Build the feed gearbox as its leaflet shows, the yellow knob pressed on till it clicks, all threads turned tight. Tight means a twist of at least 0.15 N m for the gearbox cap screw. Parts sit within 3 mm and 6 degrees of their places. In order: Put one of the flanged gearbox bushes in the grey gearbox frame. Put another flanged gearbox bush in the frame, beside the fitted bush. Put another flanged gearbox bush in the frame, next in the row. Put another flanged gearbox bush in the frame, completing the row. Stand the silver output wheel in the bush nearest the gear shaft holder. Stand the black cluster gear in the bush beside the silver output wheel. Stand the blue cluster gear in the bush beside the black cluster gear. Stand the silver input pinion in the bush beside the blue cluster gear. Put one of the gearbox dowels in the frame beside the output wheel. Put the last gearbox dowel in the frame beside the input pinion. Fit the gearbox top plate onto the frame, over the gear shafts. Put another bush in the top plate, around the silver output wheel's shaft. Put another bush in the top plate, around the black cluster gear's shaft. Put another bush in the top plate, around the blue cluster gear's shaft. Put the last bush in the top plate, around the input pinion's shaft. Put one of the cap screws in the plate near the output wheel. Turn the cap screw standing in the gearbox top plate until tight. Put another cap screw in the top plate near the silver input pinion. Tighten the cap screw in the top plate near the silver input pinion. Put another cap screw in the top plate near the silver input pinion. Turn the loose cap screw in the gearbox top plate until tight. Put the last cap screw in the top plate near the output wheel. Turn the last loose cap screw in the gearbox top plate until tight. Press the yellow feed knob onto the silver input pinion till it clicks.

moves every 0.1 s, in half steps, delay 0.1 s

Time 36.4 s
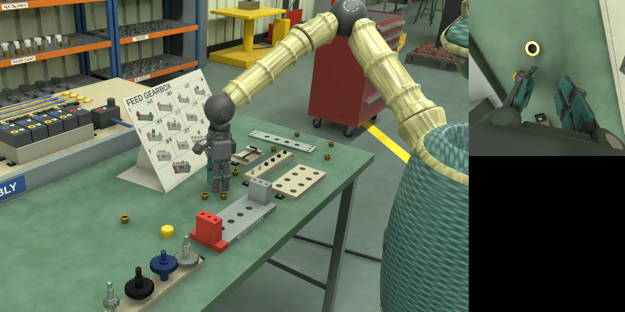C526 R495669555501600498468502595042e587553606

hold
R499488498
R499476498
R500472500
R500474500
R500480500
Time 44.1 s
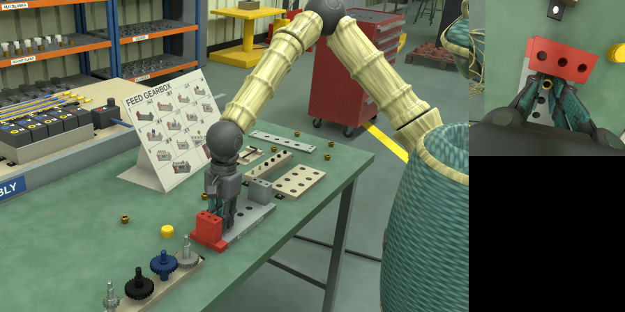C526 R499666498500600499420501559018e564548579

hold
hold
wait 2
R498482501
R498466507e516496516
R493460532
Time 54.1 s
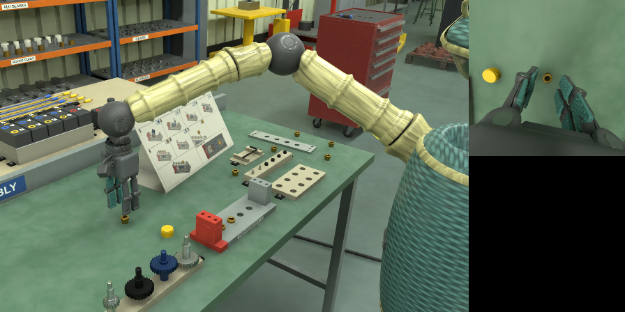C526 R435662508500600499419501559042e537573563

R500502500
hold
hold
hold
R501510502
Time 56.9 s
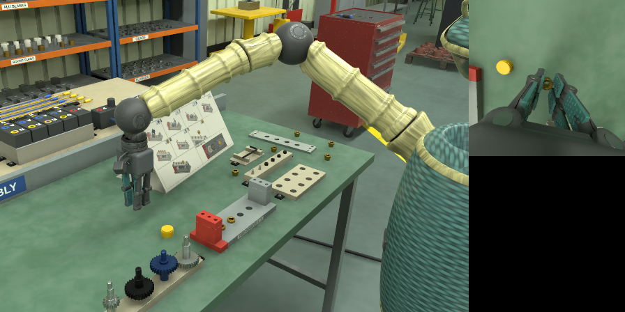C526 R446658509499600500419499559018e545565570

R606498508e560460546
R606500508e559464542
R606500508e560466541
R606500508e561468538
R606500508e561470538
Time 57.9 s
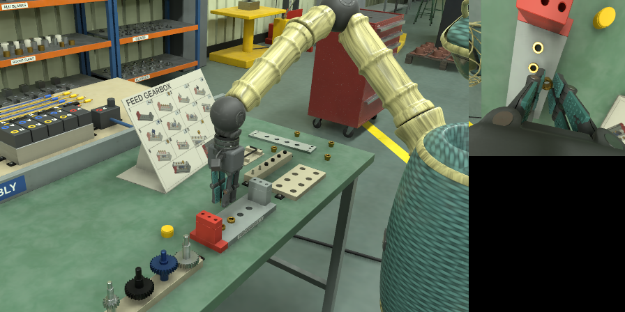C526 R503657514499600499419500559018e578546592

R533526501e506504508
R511524501e494504502
R503516500e492504499
Re494502499
R500502500
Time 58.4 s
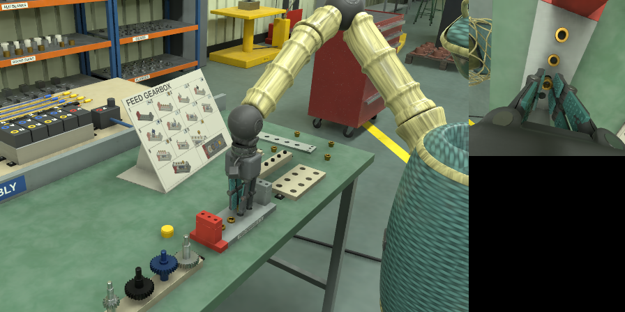C526 R511662515500600499420501559018e581546594

hold
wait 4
R500502500
R500506500
R500510500
R499512498
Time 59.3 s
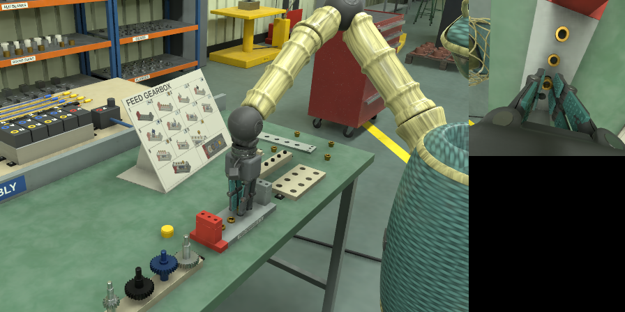C526 R511664515500600499420501559018e580546594

R499510498
R500510500
R500508500
R500506500
hold
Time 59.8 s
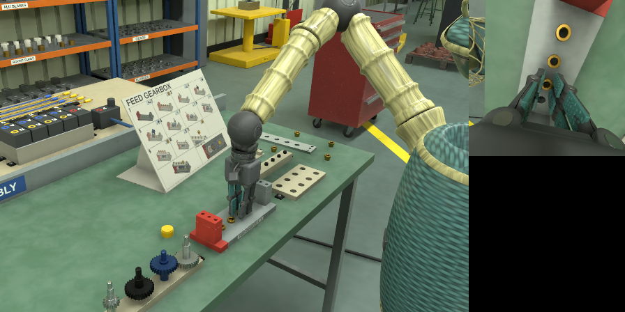C526 R511666515500600499420501559018e579547594

R502502499
hold
hold
R500502500500500500511
R500500500
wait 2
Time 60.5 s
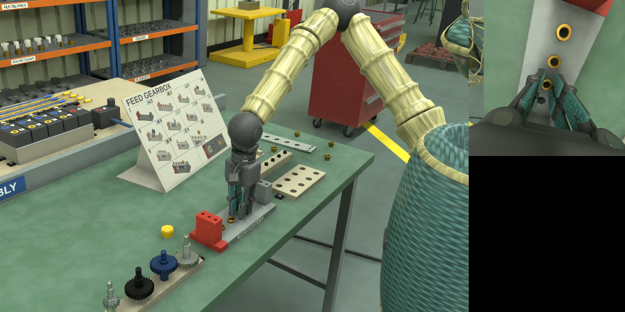C526 R511667515500600499420500559018e578547594

hold
hold
hold
hold
R500480500
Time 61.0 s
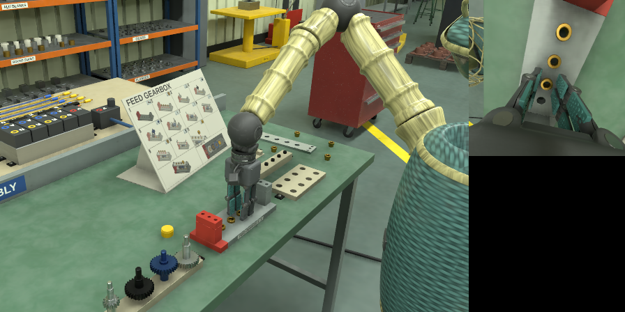C526 R511667515500600499420500559029e578547594

R500456503e525494511
R501432517e542490522
R501420536500500500513e555490532
R500432565e563500544
R499454589e563514554
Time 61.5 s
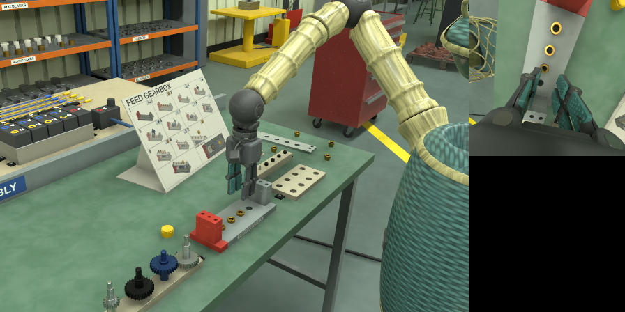C526 R511651521500600499420500559039e587545598

R496478605e559524558
R497494609e555532556
R497500609e552534553
R497502609e548534548
R497502609e546534545
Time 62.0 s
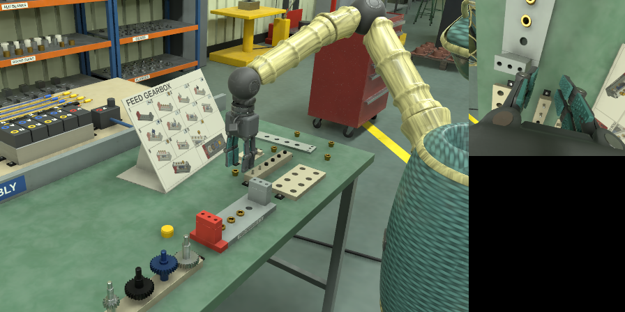C526 R510647553500600499420501559042e606554617

R497506609e543536542
R498524603e534538537
R498544591e524538532
R498560559e506534523
R497562531e493526514
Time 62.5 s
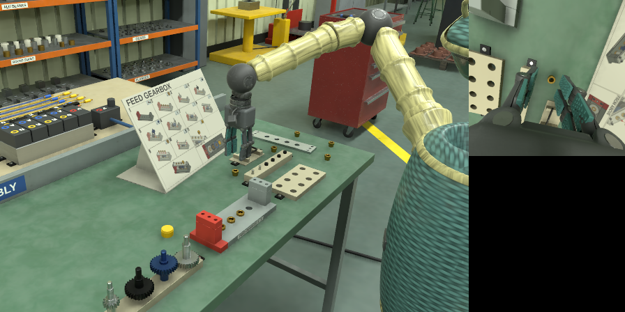C526 R509655578500600499420501559042e614564627

R499546511e490514506
R500524500e491506502
R500508497
hold
hold
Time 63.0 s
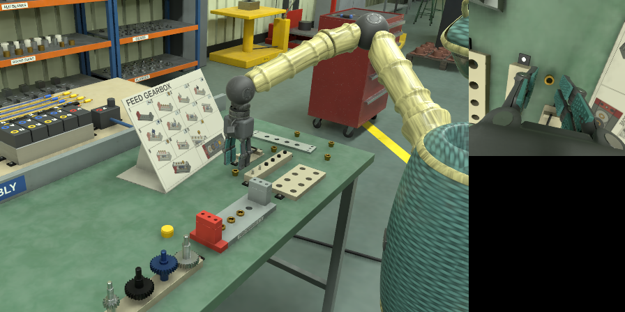C526 R509662579500600499420500559042e612566628

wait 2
R498510504
R496522508
R495528507
R495526504
R498518501
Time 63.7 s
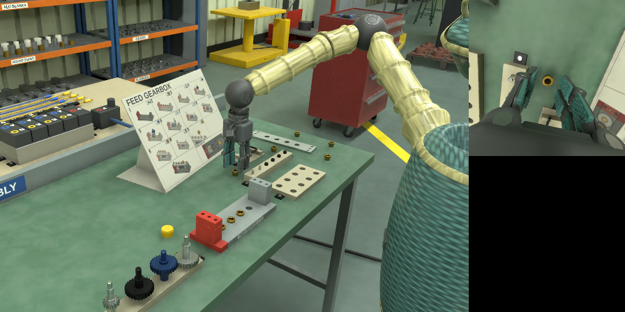C526 R508666580500600499420500559042e611568628

R500510500
R500504500
hold
R499500498500498500460
R500500497500498500460
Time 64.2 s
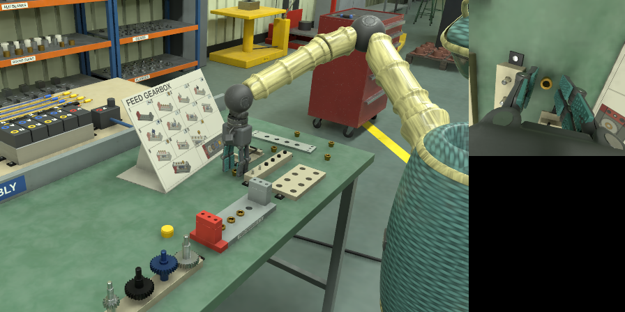C526 R508669581500600499420500559042e610568628

R502500499500500500460
R500498500
hold
hold
hold
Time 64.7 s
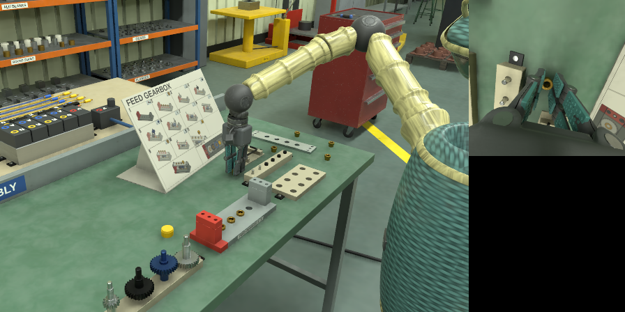C526 R508669581500600499419500559018e610568628

R499482498
R499462498e512494498
R501434494e519486497
R502416490e521474490
R503406479e518466485
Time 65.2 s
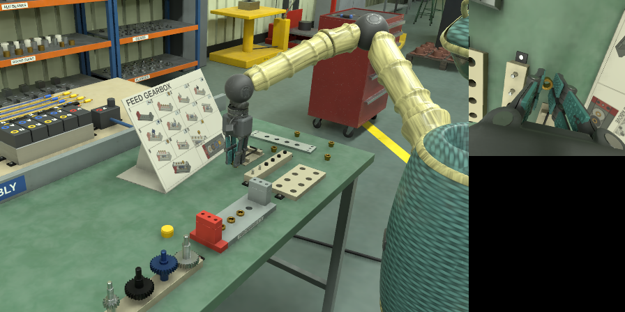C526 R508659580500600499419500559018e612567628

R506406466e515464480
R509418448e505460475
R509436430e496460470
R512462414e483462467
R514486402e475466467
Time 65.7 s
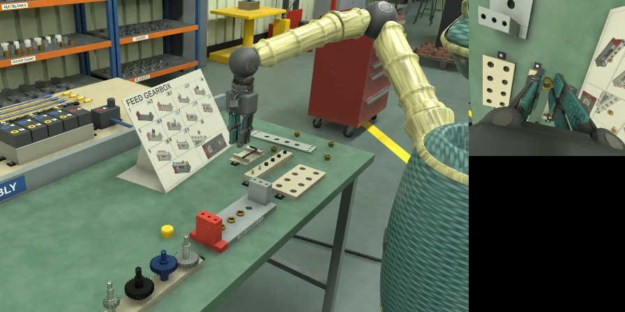C526 R511637564500600500419500559018e614554620

R515496399e470468465
R516500401e468468462
R516504401e467468460
R514510402e463472458
R512532409500500500500e455480459
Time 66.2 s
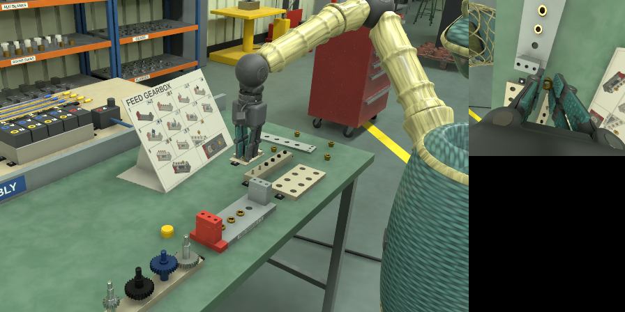C526 R515637540500600500419500559018e608546611

R511554420e449488464
R508576444e447500474
R506588466e447510484
R503582485e458516493
R501566494e469516497
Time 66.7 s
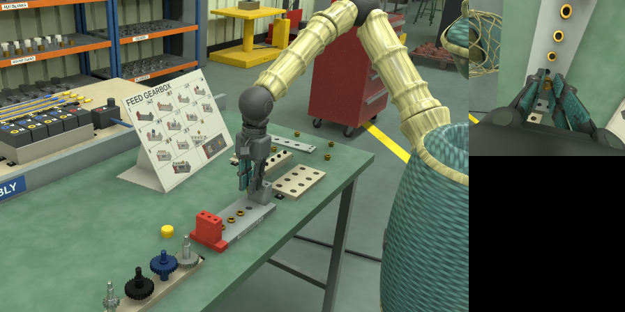C526 R518657524500600500419500559018e592545601

R499540498e482512500
R500520500e490506501
hold
hold
hold
hold
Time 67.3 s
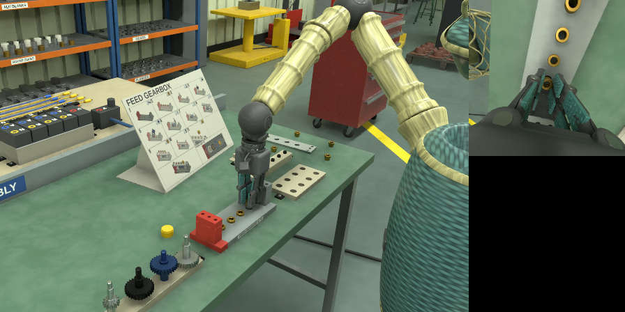C526 R518663524500600500419500559018e589547601

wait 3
R500502500
R500506500
R500510500
R500510500
R500510500
R500510500
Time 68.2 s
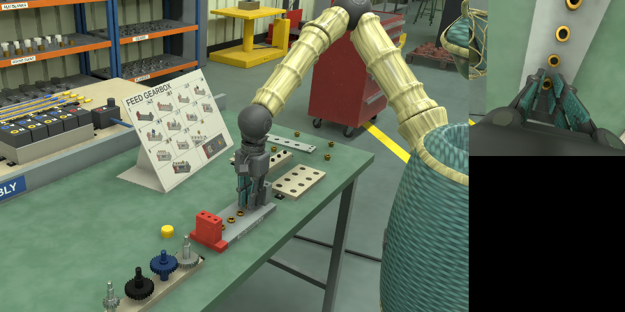C526 R518665524500600500419500559018e588547601

R500510500
hold
R502504499
hold
R499502498
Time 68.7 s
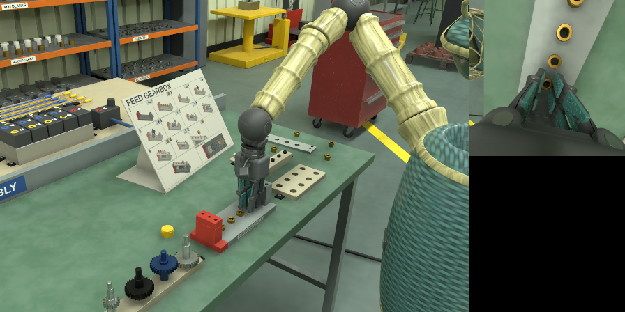C526 R518667524500600500419500559018e587547601

hold
hold
R500502500
hold
R500502500500500500511
R500500500
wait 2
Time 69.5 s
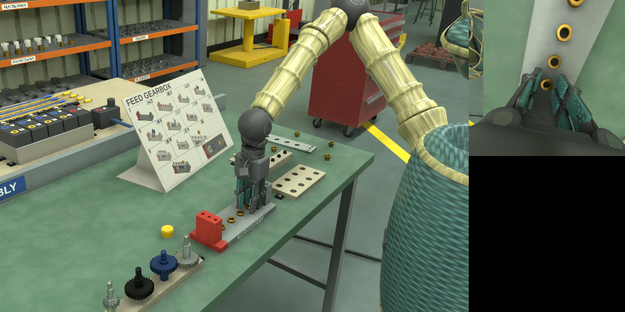C526 R518667524500600500419500559029e587547600

hold
hold
R500480500
R500458497
R498432491e527484501
R490414485e526480497
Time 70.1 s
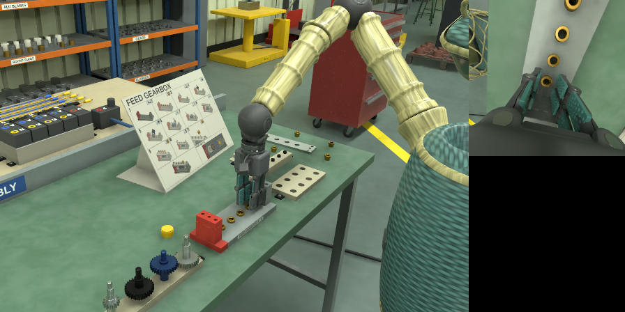C526 R518662524500600500419500559029e589546600

R477410467e510474478
R466420447500500500505e487472459
R452448428e458478444
R445474416e435484432
R441494411e427492425
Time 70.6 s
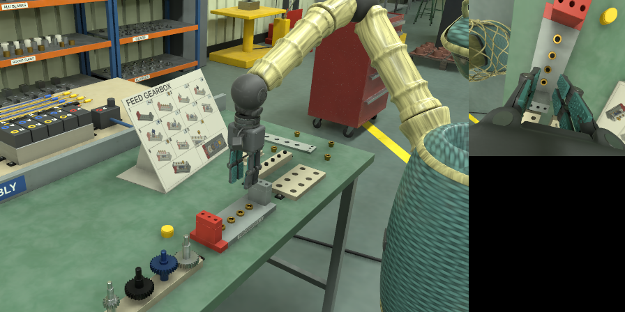C526 R509641510500600500419500559034e585539589

R440500409e427496423
R441502408e427502423
R440500409e431504424
R440502409e435508422
R440502409e439512421
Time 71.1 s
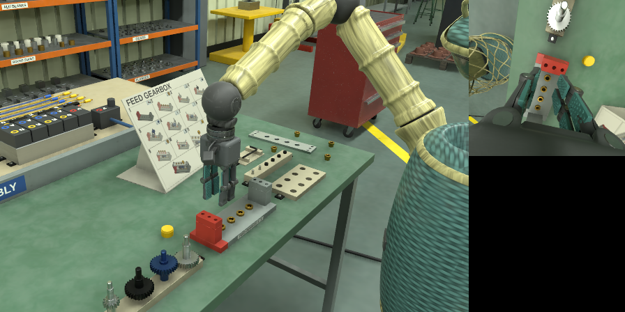C526 R495640488500600500419500559034e569538571

R442506413e441516424
R446508417e445520428
R459516435
R473522458
R487522482
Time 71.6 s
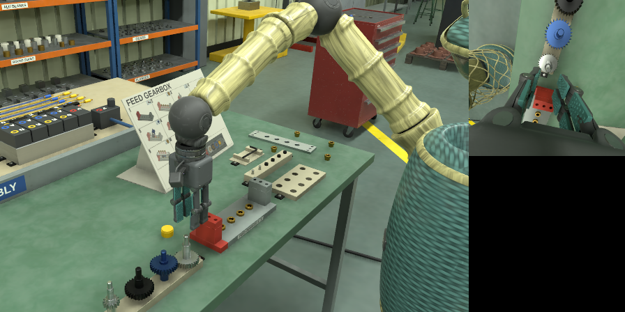C526 R480643465500600500419500559034e553544549

R496516495
R500508500
hold
hold
hold
hold
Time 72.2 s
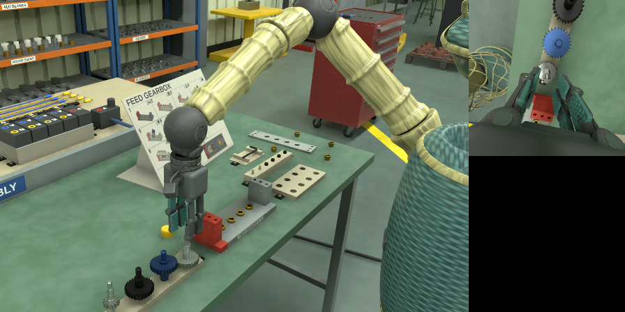C526 R479646463499600500419500559034e552544548

R500500500
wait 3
R502512499
R502526499
R502532499
R502532499
R500524500
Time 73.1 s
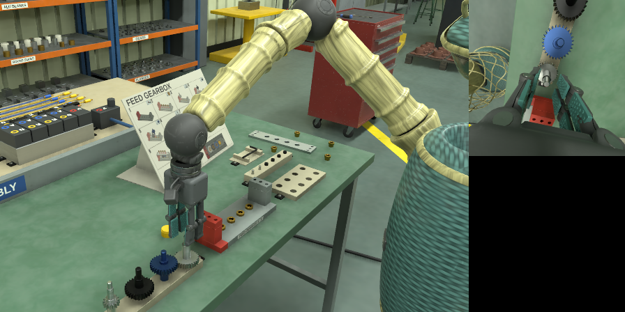C526 R479651463500600500419500559034e551546547

R500512500
R500504500
hold
R500500500500500500466
Re497506505
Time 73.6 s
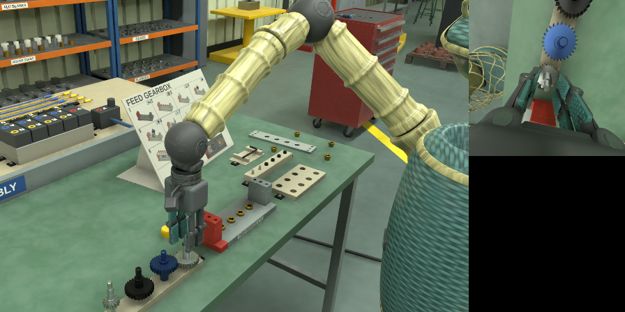C526 R480654463499600500419500559034e550546547

hold
hold
hold
hold
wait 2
R500480500
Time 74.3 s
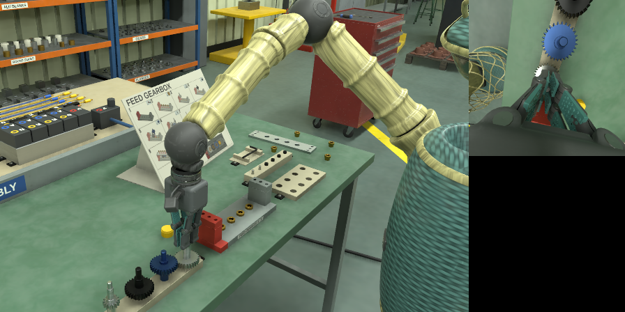C526 R480654463500600500419500559005e550547548

R502456499
R503426500
R505404503e530472511
R505392509e535470517
R508392516e539470519
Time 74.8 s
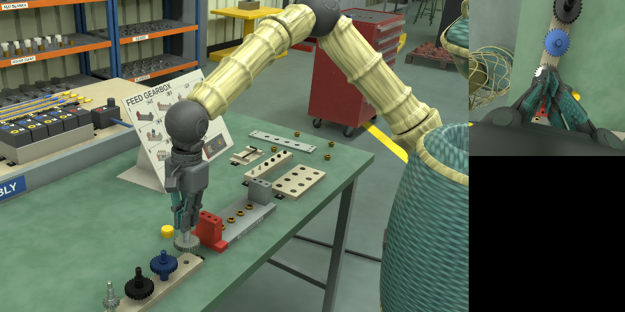C526 R480637464499600500419500559005e557541550

R517396530e546468527
R526406543e551470539
R537430566e557476556
R547462584e560484572
R552492590e558494579
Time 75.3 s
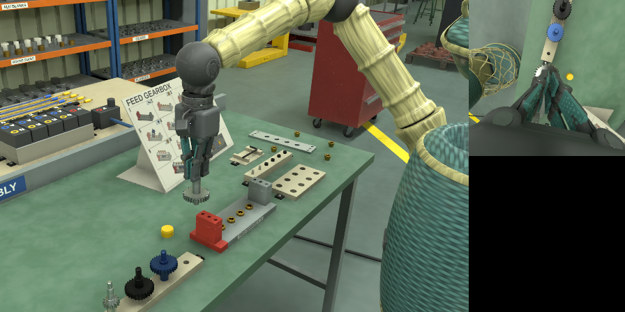C526 R486614474499600500419500559005e568534559

R550518588e551502577
R542552575e534512565
R532580557e515520550
R520598536e494524531
R512600521e480524517
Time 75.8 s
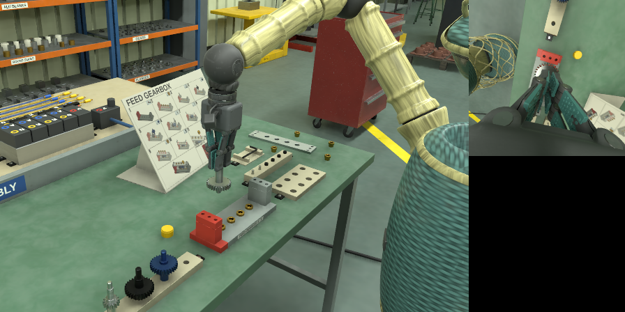C526 R497623495499600499419500559005e579536578

R506588508e475522508
R504570502e476520502
R503544500
R502522499
hold
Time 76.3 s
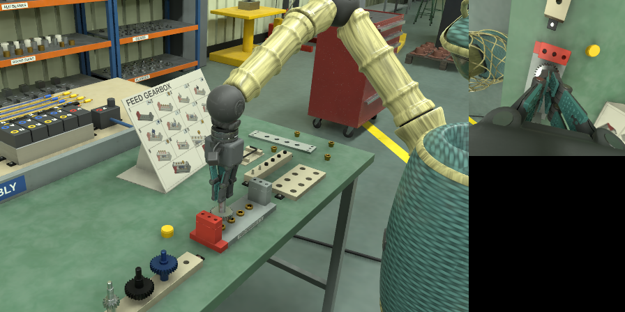C526 R499646498500600500419500559005e573541581

R500498500
hold
hold
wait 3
R502500499
R502504499
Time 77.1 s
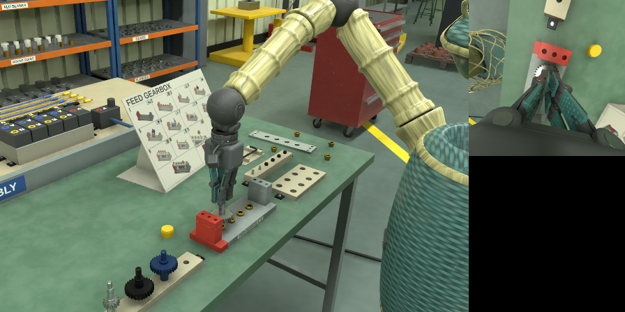C526 R499646498500600500419500559005e573541580

R502506499
R500506500
R500506500
R500506497
R500506497
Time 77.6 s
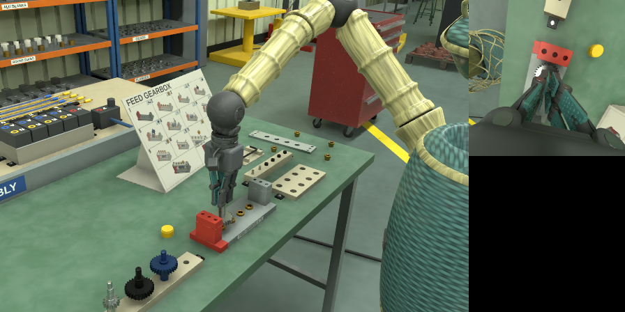C526 R499649498500600500419500559005e572542580

R500506500
R501506502
R500506500
R502506499
hold
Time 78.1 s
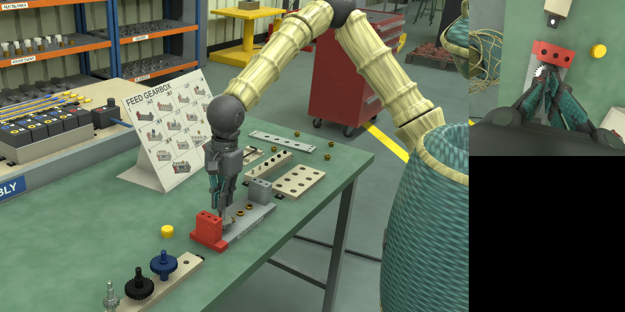C526 R499651498500600500419500559005e571542580

R500500500
R500500500
hold
R500500500
hold
hold
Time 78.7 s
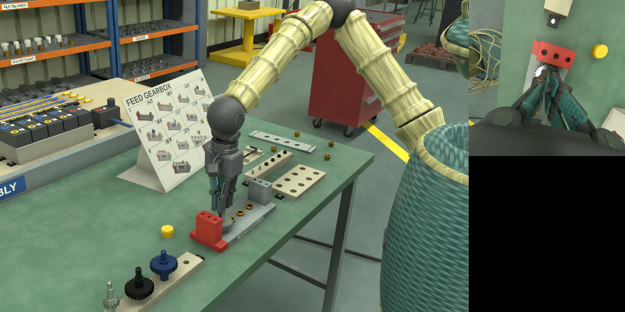C526 R499652498500600500419500559005e571543580

R500502500500500500516
R500500500
hold
hold
hold
hold
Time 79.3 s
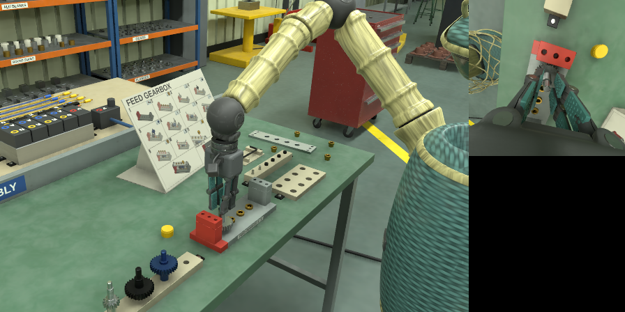C526 R499652498500600500419500559022e571543580

R502482499
R500462497
R491452486e506492495
R480456470500500500512e490494482
R462470446e468496456
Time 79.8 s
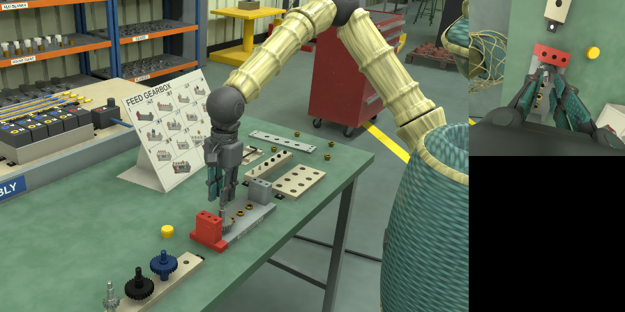C526 R497643495499600500419500559022e572541578

R451482423e450500435
R445492413e443508423
R442498413e442512421
R442502413e442516421
R442500413e446518420
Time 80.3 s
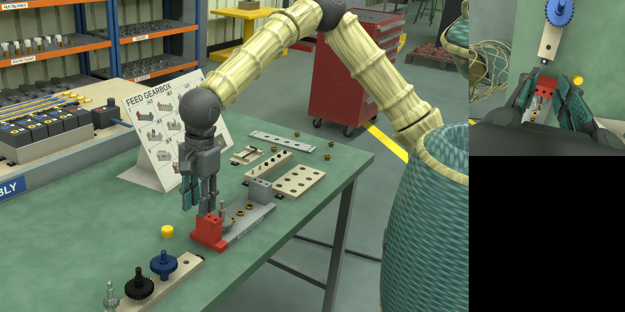C526 R482640473500600500419500559034e557543558

R444500411e448522419
R444500411e450524419
R442502413e452528418
R441504414e455532415
R442504415e459536417
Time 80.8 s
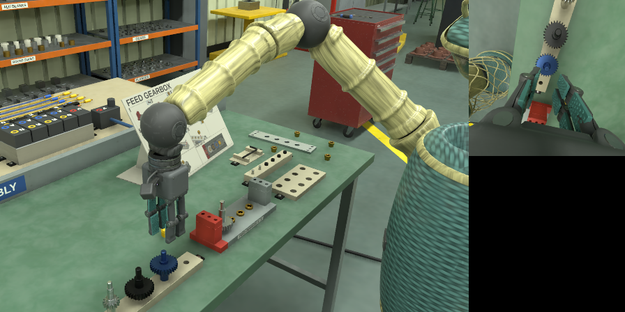C526 R469641451500600500419500559034e546548539

R449506420e461538423
R460514440
R475520464
R488520486
R497514497
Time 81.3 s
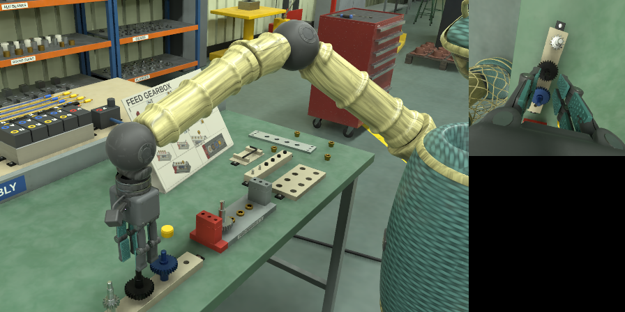C526 R458645434500600500419500559034e537558520

R500508500
hold
hold
hold
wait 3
R500512500
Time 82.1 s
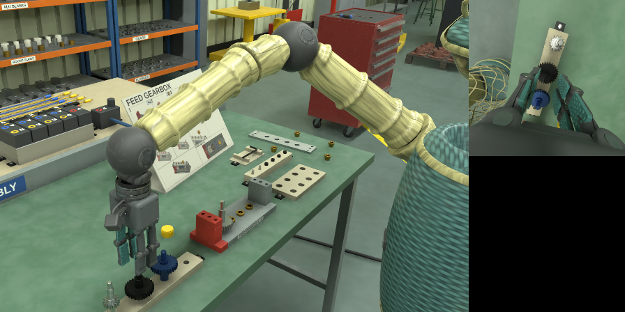C526 R458646434499600500419500559034e537558520

R500524500
R500532500
R502532499
R503524500
R500512500
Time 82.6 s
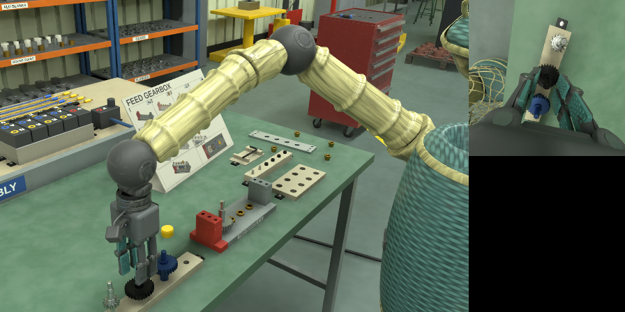C526 R458652434499600500419500559034e536560520

R500504500500502500500
hold
hold
R500498500500500500466
hold
